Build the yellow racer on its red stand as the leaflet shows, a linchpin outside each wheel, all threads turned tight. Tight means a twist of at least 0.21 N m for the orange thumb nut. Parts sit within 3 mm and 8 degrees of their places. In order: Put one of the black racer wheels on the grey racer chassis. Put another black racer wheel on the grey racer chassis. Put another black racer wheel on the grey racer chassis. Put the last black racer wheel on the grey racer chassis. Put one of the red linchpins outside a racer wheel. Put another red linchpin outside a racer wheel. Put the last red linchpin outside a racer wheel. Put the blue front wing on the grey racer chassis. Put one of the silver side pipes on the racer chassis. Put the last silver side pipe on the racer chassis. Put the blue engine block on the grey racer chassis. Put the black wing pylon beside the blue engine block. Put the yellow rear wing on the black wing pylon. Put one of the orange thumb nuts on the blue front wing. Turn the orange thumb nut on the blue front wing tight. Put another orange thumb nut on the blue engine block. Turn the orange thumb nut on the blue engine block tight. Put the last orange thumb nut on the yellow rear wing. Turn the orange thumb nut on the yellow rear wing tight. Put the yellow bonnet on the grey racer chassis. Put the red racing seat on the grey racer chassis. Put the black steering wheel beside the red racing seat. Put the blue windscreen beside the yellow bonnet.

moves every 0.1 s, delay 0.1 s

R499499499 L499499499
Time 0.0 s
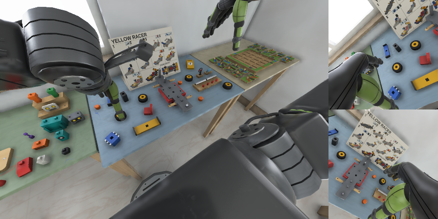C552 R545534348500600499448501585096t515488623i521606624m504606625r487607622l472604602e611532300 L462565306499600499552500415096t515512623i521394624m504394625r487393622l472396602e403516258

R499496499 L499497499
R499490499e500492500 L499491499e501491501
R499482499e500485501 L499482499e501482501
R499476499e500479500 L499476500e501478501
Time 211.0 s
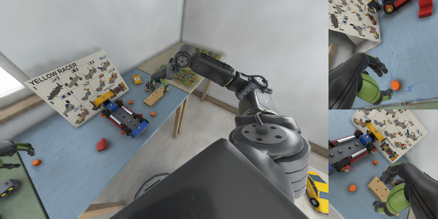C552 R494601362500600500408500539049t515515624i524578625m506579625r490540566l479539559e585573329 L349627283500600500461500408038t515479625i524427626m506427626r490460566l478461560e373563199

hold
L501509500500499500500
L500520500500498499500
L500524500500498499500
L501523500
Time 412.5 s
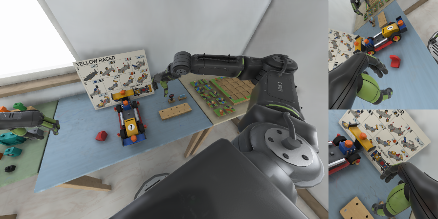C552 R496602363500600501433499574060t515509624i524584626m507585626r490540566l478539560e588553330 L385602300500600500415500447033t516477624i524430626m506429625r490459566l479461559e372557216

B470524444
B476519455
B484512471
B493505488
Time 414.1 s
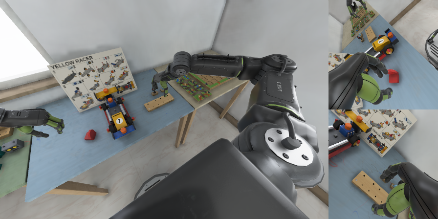C552 R496602364500600501433500574060t515509624i524584626m507585626r490540566l478539560e588553330 L390606306500600500408500460030t516475624i524431625m506430625r490459566l479461559e375559226

L535527536499531500500t500492498i499505499m500504499r500500499l500500499
L529529527500524500500t500499500i500502500m500502500r500500501l500500501
L517526515500514500500t501492498i500504499m500504499r500500499l500500499e519509531
L507515505500507500500t500504501i500498500m500499500r500500501l500500501
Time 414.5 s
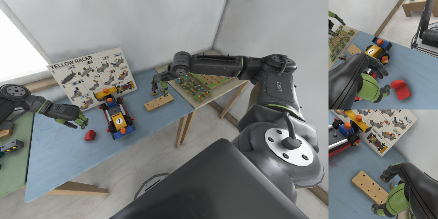C552 R496603363500600500433500574060t515509624i524584626m507585626r490540566l478539560e588553329 L401619317500600498400500495019t515469623i523436625m506435625r490460566l478461559e384565246

L502503500501502500500t500495499i500503499m500503499r500500499l500500499
Lt499504502i500498501m500499501r500500501l500500501
L499499499
Lt500504501
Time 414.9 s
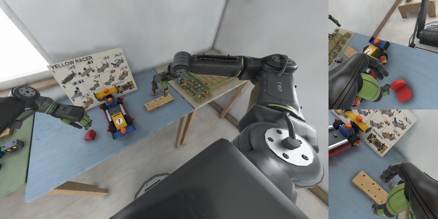C552 R496603363500600500433499574060t515509624i524584626m507585626r490540566l478539560e588553329 L402620318500600499400500497021t515471625i523435625m506435625r490460566l478461560e385565248

L500501499
L501509498501499500500
L502517497
L502522497501499500500
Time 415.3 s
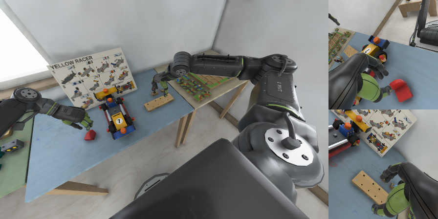C552 R496603363500600500433500574060t515509624i524584626m507585626r490540566l478539560e588553329 L402624317501600500400501496023t515472624i523434625m506435625r490460566l478461560e385567247

L501522498
L500519498
L500514499
L500507499
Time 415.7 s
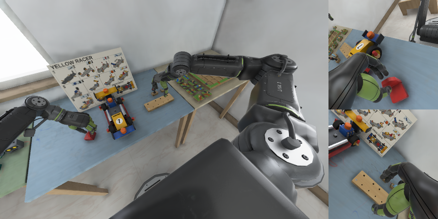C552 R496603363500600500433500574060t515509624i524584626m507585626r490540566l478539560e588553329 L402633317501600500400501495023t515472624i523434625m506435625r490460566l478461560e387572247

hold
hold
Lt500494500i500505500m500505500
hold
Lt500495500i500506500m500505500
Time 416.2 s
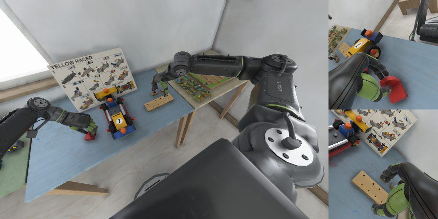C552 R496603363500600500433500574060t515509624i524584626m507585626r490540566l478539560e588553329 L402633317501600500400501495015t515468625i523438626m506438625r490460566l478461560e387572248

Lt500495500i500506500m500505500
Lt500496499i500502499m500502499
Lt501486495i499507497m500507497r500500498l501500498
Lt502477490i498511495m500510494r500500497
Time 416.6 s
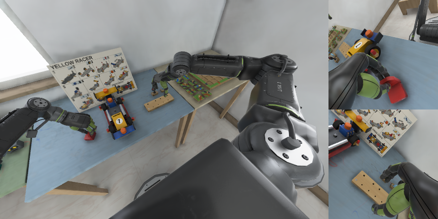C552 R496603363500600500433500574060t515509624i524584626m507585626r490540566l478539560e588553329 L402633317501600500400501495007t515464624i524442625m506441625r490460566l479461559e387572247

Lt502477490m499511494r500500497l501500497
Lt502477490i498513495m499512494r500500497
Lt503476490r500500497l501500498
Lr500500497l500500498
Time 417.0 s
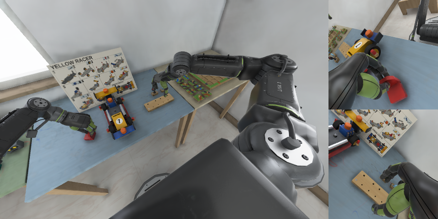C552 R496603363500600500433500574060t515509624i524584626m507585626r490540566l478539560e588553329 L402633317501600500400501495006t515463624i524442625m506442624r490460562l479461556e387572247

Lt503477490r500500497l500500498
Lt502478491i497512496m499511495r500500497l500500498
Rt500503500i500499500m500498500 L501491500500498500500t502479491i497511496r500499497l500499498
Rt501513499i499494500m500493499r500500498l501501498 L502478502500495500500
